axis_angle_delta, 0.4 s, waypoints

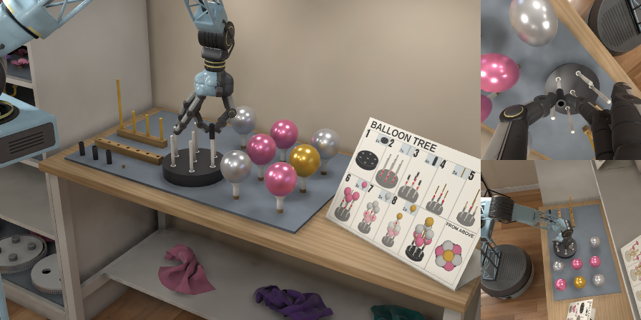R 712 -68 183, -5 4 -100, -77 64 6, 9, tips 0 -18 175, 30 103 173, 0 15 177, -30 94 176. Camera -535 -1323 910, 67 61 -43, 68 -74 0

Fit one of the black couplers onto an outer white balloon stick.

position: 0.0 0.0 -1.5; gripper: 0.0; thumb: 0.0 1.9 -0.9; index: 0.0 0.5 -0.4; middle: 0.0 -2.9 -1.5; ring: 0.0 0.0 0.0
